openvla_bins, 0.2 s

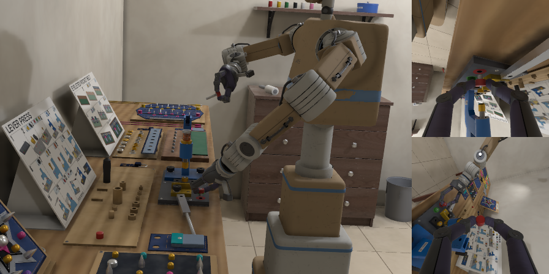R 41 -140 1641, -29 51 -81, -31 -85 -42, 11, tips 0 -14 145, 0 14 146. L -12 156 1534, -43 47 77, -86 5 -51, 15, tips 0 17 145, 0 -15 146. Base. Camera 562, 5 -97 -24

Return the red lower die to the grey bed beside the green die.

128 128 128 128 128 128 1 128 128 128 128 128 128 128 132 129 128 128 128 1 128 128 128 128 129 127 128 128 128
